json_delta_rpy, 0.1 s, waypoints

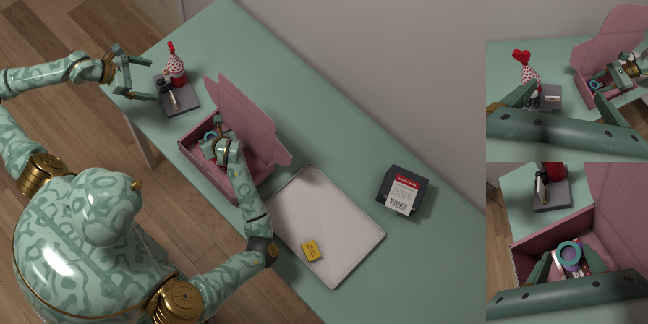R 540 85 66, 22 61 -76, 94 -34 0, 59. L 507 290 235, 67 -47 -58, -58 -81 -1, 110. Base. Camera 122 -410 1439, 29 25 -93, 67 -75 1

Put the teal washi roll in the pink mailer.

{"right": {"position": {"x": -1.6, "y": -28.2, "z": 40.0}, "rotation": {"roll": 0.0, "pitch": -0.1, "yaw": 0.5}, "grip": 0.63}, "left": {"position": {"x": -0.4, "y": -0.4, "z": 0.9}, "rotation": {"roll": -0.6, "pitch": 0.1, "yaw": -0.3}}}
